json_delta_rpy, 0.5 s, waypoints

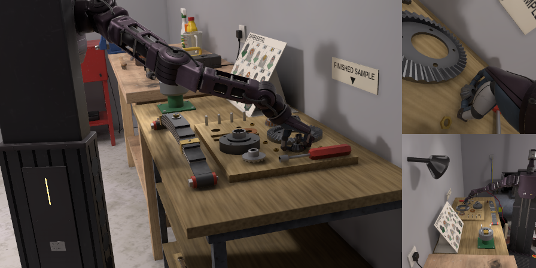R -77 -723 20, 0 0 -100, 25 -97 0, 21, tips 14 16 91, 14 60 91, 6 38 52, -8 36 47, -19 35 43. Base. Camera -1411 -610 514, 95 11 -31, 10 -99 -7

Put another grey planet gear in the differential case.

{"arm": {"position": {"x": -14.5, "y": 18.3, "z": 0.4}, "rotation": {"roll": 0.6, "pitch": -3.7, "yaw": -16.6}, "grip": 0.07, "thumb": {"thumb_x": -1.0, "thumb_y": 8.0, "thumb_z": -3.0}, "index": {"index_x": 2.0, "index_y": -10.0, "index_z": -3.9}, "middle": {"middle_x": 0.0, "middle_y": -0.3, "middle_z": 0.7}, "ring": {"ring_x": -0.1, "ring_y": -0.7, "ring_z": -0.3}, "little": {"little_x": 0.2, "little_y": 0.1, "little_z": 0.1}}, "base": {"forward": 0.0, "left": -0.1, "turn_left": 0.0}}
